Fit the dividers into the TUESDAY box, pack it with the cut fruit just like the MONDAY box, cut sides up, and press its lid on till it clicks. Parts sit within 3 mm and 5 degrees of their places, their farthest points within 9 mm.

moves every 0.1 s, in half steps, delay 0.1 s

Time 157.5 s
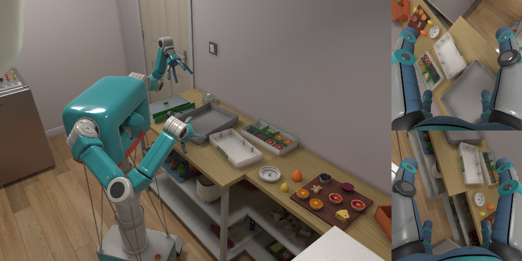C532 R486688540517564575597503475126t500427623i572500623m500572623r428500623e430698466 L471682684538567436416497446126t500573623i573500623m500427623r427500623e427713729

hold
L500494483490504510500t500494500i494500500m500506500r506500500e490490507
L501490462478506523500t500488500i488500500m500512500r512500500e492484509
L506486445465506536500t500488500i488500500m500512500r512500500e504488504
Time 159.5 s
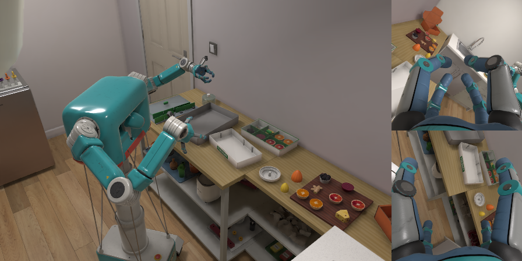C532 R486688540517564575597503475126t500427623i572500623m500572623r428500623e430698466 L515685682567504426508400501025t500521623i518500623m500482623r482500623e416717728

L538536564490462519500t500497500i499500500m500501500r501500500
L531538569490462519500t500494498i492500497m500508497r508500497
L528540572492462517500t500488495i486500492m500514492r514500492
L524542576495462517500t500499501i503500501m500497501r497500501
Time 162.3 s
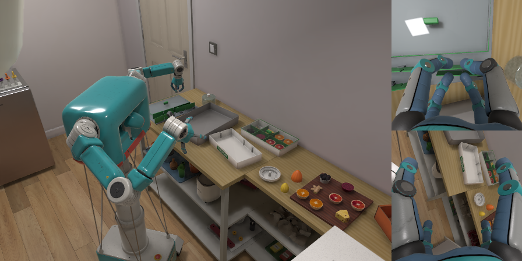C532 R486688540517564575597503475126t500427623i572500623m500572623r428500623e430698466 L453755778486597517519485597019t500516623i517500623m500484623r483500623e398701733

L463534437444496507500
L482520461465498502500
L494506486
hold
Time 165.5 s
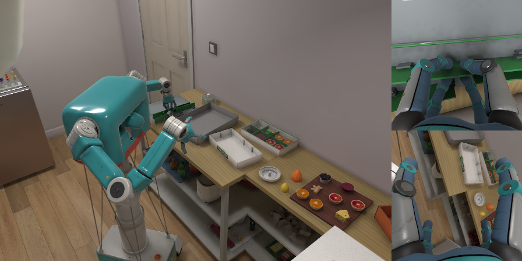C532 R486688540517564575597503475126t500427623i572500623m500572623r428500623e430698466 L444782764513599508519490598019t500516623i517500623m500484623r483500623e380719719

Lt500495500m500505500
Lt500495500i495500500m500505500r505500500
Lt500495500i495500500m500505500r505500500
Lt500495500i495500500m500505500r505500500
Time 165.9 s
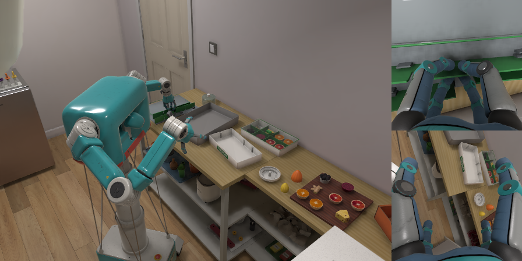C532 R486688540517564575597503475126t500427623i572500623m500572623r428500623e430698466 L444782764512599508519490598010t500511623i513500623m500488623r487500623e380719718

Lt500495500i495500500m500505500r505500500
Lt500500499i495500500m500501500r501500500
Lt500495497i493500496m500508496r507500496
Lt500485490i480500486m500522485r521500486
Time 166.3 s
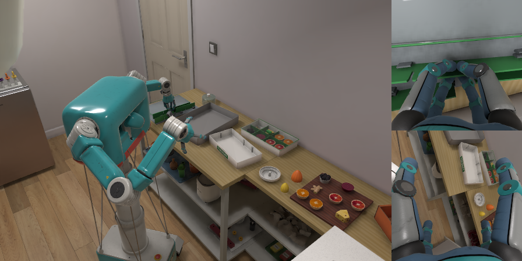C532 R486688540517564575597503475126t500427623i572500623m500572623r428500623e430698466 L444782764512599508519490598006t500509623i509500624m500490624r490500624e380719719

Lt500477484i471500475m500532474r531500475
Lt500476482i469500472m500533471r532500472
L500494500t500477483i470500474r531500474
L500492500m500532472
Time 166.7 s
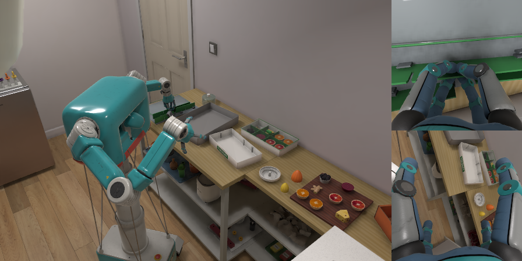C532 R486688540517564575597503475126t500427623i572500623m500572623r428500623e430698466 L444782764512599508519490598001t500507622i507500622m500492622r492500622e380719719

L499490501m500532473
L499488501
hold
hold
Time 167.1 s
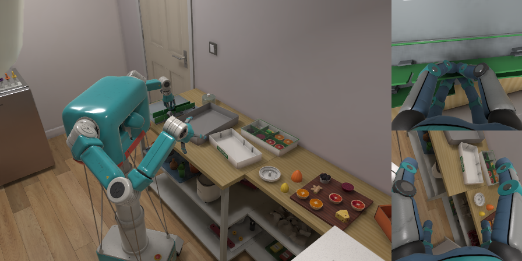C532 R486688540517564575597503475126t500427623i572500623m500572623r428500623e430698466 L445780764513599508519490598001t500507622i507500622m500492622r492500622e380718719

hold
L499474499
L499448499
L501432499e490478507
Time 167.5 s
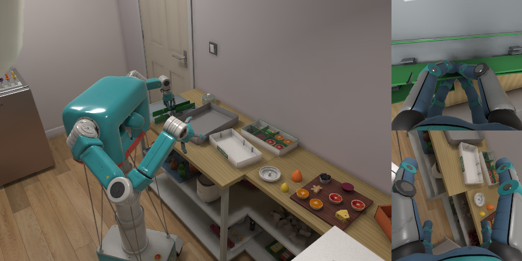C532 R486688540517564575597503475126t500427623i572500623m500572623r428500623e430698466 L444777764512599508519490598001t500507622i507500622m500493622r493500622e379717719

L504428496500506500500
L518430484503520503500
L536438471504538504500
L550458459506552506500
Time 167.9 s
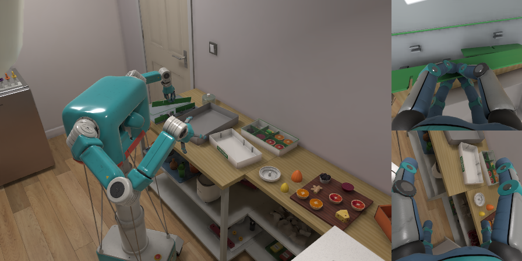C532 R486688540517564575597503475126t500427623i572500623m500572623r428500623e430698466 L448761761512599508533488594000t500507622i507500622m500493622r493500622e378709723

L556480456507560507500
L558492454507562510500
L558494454507562510500
L557494452506562508500
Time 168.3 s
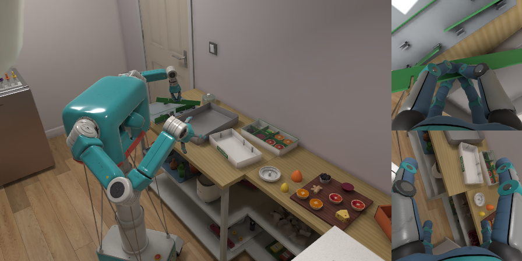C532 R486688540517564575597503475126t500427623i572500623m500572623r428500623e430698466 L461758751510599509572487568000t500507622i507500622m500493622r493500622e386705728

L556494454504562507500
L557492455504562507500
L557492455506562508500
L558494454507562507500
